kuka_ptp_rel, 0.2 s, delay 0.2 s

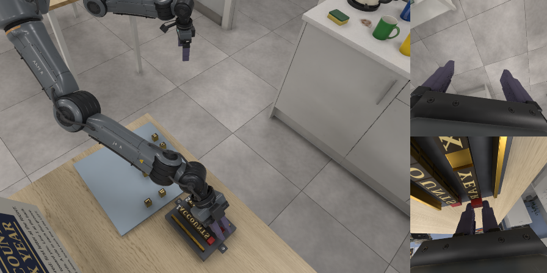R joints 21 40 18 46 -12 -44 47, 511 -801 58, 36 -53 -76, 86 51 6, 18. L joints 27 -12 -22 72 1 -102 23, 545 18 75, 0 0 -100, 0 100 0, 94. Torso joints 527. Base. Camera 329 -1063 932, 19 56 -80, 97 -23 7

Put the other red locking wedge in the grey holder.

R: PTP_REL {A1 0.55, A2 0.06, A3 -2.02, A4 -0.86, A5 1.65, A6 -0.08, A7 -0.61}
R: GRIP(10.3)
